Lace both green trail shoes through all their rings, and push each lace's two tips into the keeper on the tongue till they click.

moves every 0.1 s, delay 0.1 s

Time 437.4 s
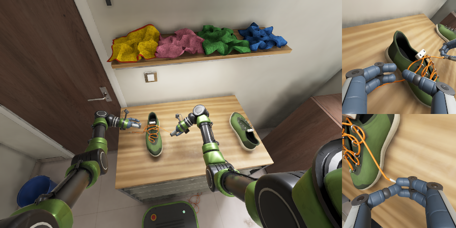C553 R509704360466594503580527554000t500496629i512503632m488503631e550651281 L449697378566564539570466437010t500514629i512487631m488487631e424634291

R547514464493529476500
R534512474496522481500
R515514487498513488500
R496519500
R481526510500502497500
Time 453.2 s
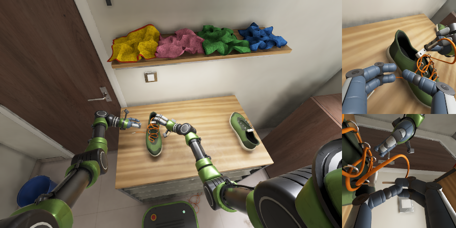C553 R474683381412484544505404473000t500498628i512501631m488502631e547654271 L449697379566564539570466437010t500514629i512487631m488487631e424634292

R500506500499500502500
R500506500
hold
R500501499499500500500
hold
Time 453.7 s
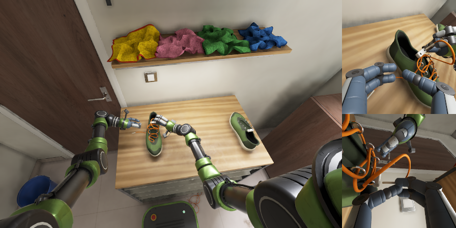C553 R474685381412483544506404474000t500498628i512501631m488502631e546653272 L449697379566564539570466437010t500514629i512487631m488487631e424634292

hold
hold
hold
hold
hold
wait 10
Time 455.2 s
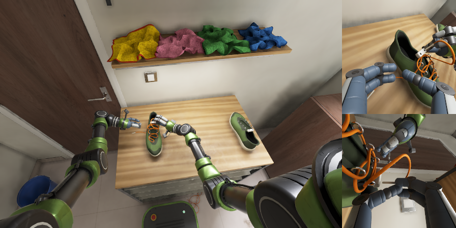C553 R474685381412483544506403475000t500498628i512501631m488502631e546653272 L449697379566564539570466437010t500514629i512487631m488487631e424634292

hold
hold
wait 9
R501500499500499499500
R501500499500499498500
R501502499
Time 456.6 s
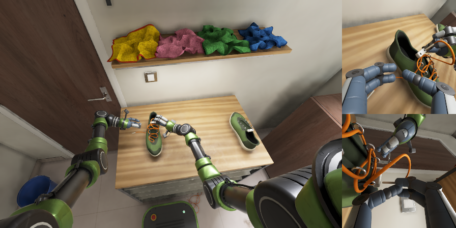C553 R474686381412484544506403475000t500498628i512501631m488502631e546653272 L449697379566564539570466437010t500514629i512487631m488487631e424634292

R500503499
R500504499
R500504499
hold
hold
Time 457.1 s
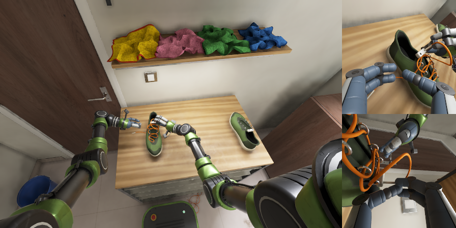C553 R474687381411485544504403475000t500498628i512501631m488502631e546653272 L449697379566564539570466437010t500514629i512487631m488487631e424634292

hold
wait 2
R501501499
R501503499t500505498i500495497
R501504499
R500505499t500506496i500494496m500494496
